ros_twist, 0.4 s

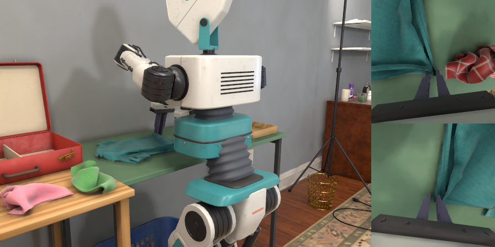R 586 -154 25, 20 7 -98, -4 100 7, 18. L 320 -151 29, 0 -18 -98, 2 -98 18, 18. Base. Camera -757 835 421, 74 -65 -20, -66 -75 0

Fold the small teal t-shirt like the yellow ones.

right_twist: {linear: {x: 0.001, y: -0.029, z: 0.014}, angular: {x: 0.00, y: 0.00, z: 0.00}}
right_gripper: {position: 0.018}
left_twist: {linear: {x: -0.001, y: -0.010, z: 0.026}, angular: {x: 0.00, y: 0.00, z: 0.00}}
left_gripper: {position: 0.018}
cmd_vel: {linear: {x: 0.000, y: 0.000}, angular: {z: 0.000}}
